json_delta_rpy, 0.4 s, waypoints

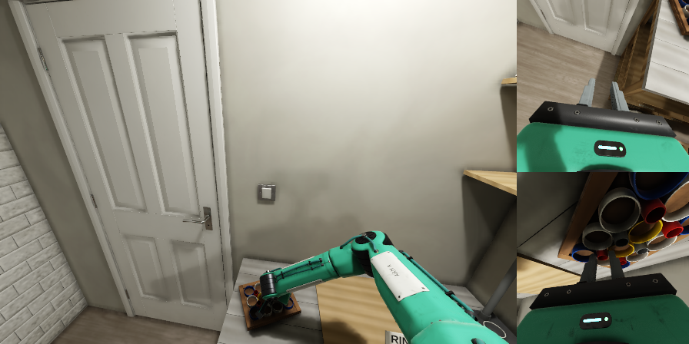R 612 -357 806, 29 -41 -86, 82 58 -1, 24. L 434 190 863, 63 -27 -73, -40 -91 -1, 30. Base. Camera 140 -38 1604, 85 -38 -35, -41 -91 0

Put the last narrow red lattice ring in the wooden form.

{"right": {"position": {"x": -8.5, "y": -0.6, "z": 38.1}, "grip": 0.42}, "left": {"position": {"x": 0.2, "y": 0.2, "z": 0.1}, "rotation": {"roll": 0.1, "pitch": 0.0, "yaw": 0.0}, "grip": 0.77}}
